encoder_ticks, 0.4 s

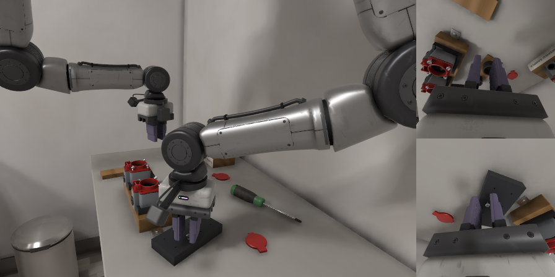R joints -1 32 -90 105 0 -73 -97, 37 -108 52, 0 -1 -100, -12 99 -1, 19. L joints 6 23 -48 103 20 -90 114, 320 120 134, 0 0 -100, 91 -42 0, 19. Torso joints 629. Base. Camera -353 -271 372, 91 30 -30, 33 -94 4
2042,2415,1027,3237,2045,1221,944,19,2119,2310,1500,3221,2275,1028,3345,19,629,0,0,2048

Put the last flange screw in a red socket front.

2042,2404,1027,3204,2045,1244,944,19,2119,2310,1500,3221,2275,1028,3345,19,629,0,0,2048
